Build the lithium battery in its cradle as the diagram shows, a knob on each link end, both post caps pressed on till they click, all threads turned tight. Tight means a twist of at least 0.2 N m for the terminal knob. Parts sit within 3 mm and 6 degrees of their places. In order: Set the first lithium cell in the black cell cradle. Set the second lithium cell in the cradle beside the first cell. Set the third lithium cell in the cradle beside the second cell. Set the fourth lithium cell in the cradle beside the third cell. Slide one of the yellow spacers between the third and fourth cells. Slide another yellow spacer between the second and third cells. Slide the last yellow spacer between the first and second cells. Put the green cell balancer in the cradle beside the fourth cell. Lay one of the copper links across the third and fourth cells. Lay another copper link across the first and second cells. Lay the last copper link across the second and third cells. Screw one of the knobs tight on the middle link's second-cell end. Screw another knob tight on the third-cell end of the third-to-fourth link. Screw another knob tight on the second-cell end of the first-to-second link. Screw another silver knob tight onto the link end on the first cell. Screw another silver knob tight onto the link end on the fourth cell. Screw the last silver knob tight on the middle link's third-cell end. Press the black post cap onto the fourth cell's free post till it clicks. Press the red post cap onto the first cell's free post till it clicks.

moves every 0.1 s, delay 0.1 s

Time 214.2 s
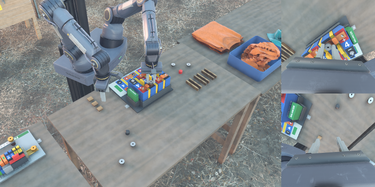C546 R456751492501600500483500401057e402653534 L514767533501600500401500511024e509682607

L499499501500556501500
L499499501500556501500
L499499501500556500500
L499499501500556500500
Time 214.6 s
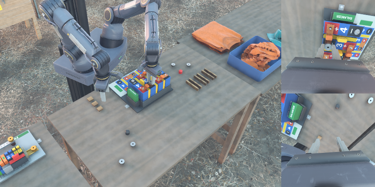C546 R456751492501600500483500401057e402653534 L514767533500600500440500580024e514686608

L499499501500556500500
L499499501500556500500
L499499501500556500500e510513501
L499499502500557500500
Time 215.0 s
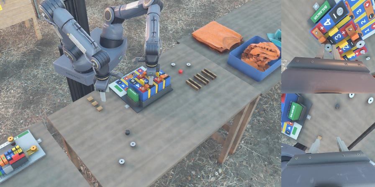C546 R456751492501600500483500401057e402653534 L514767533500600500517500599024e517690609

L499499502501555500500
L499499502501545500500
L500499502500534500500
L500499501500520501500
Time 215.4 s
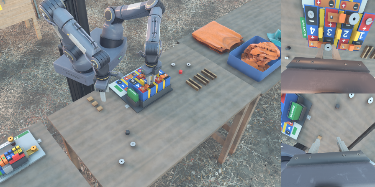C546 R456751492501600500483500401057e402653534 L514767533501600500579499561025e520694610

hold
hold
hold
L499499501499501500510
L499499501499501500507
